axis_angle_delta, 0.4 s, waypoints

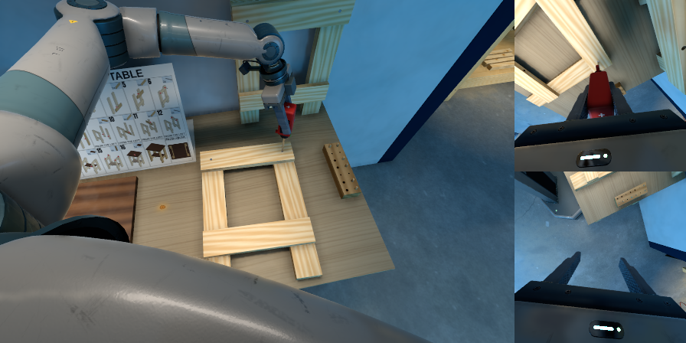R 464 -403 528, 0 1 -100, 100 -5 0, 94. L 633 96 197, 0 -31 -95, 100 2 -1, 42. Base. Head 19 60. Camera 115 20 793, 47 16 -86, 32 -95 0

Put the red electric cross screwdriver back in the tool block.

right position: 0.3 0.0 -0.1; rotation: -0.71 0.71 -0.02 0.1
left position: -0.1 0.0 2.1; rotation: 0.04 -0.38 -0.92 1.4; gripper: 3.2
base: 0.0 0.0 0.0
